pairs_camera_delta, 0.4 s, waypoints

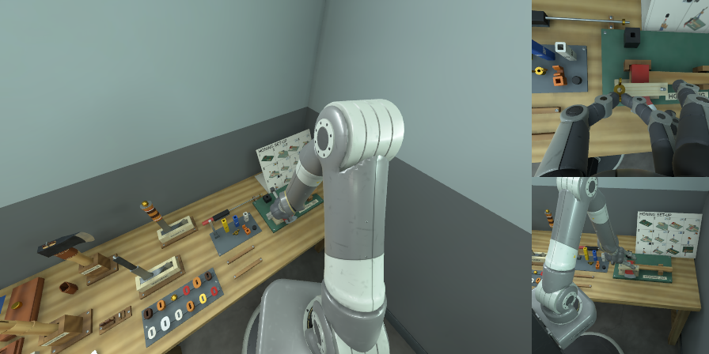R 59 179 899, -13 34 93, 87 -41 27, 0, tips 0 -13 175, 30 95 176, 0 9 178, -30 95 176. Base. Camera 916, 0 -68 -73

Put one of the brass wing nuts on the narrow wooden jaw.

position x=+8 y=+4 z=+10 rotation rx=-0.2 ry=+0.0 rz=+0.0 thumb thumb_x=+0 thumb_y=+12 thumb_z=-5 index index_x=+0 index_y=+0 index_z=+0 middle middle_x=+0 middle_y=-20 middle_z=-10 ring ring_x=+0 ring_y=+0 ring_z=+0 | base forward=+0 left=+0 turn_left=+0.0
